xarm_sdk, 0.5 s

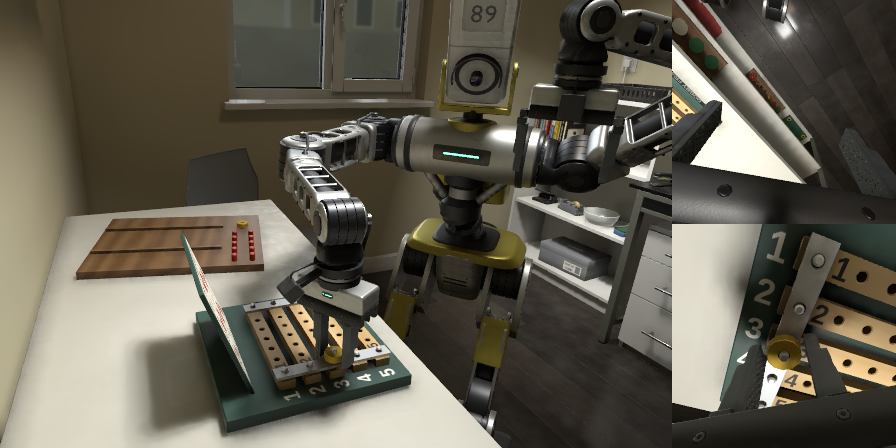R 566 -56 56, 0 0 -100, -15 -99 0, 37. L 317 191 321, 0 0 -100, 0 100 0, 110. Base. Camera 1116 202 486, -84 -41 -35, -45 89 4
right.set_servo_cartesian([566.2, -55.7, 56.0, -180.0, 0.0, -8.4])
right.set_gripper_position(286)
left.set_servo_cartesian([316.8, 191.5, 321.4, -179.9, 0.0, -179.9])
left.set_gripper_position(850)
base.move(0.0, 0.0, 0.0)

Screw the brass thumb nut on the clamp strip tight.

right.set_servo_cartesian([566.4, -55.7, 55.8, -180.0, 0.1, 52.1])
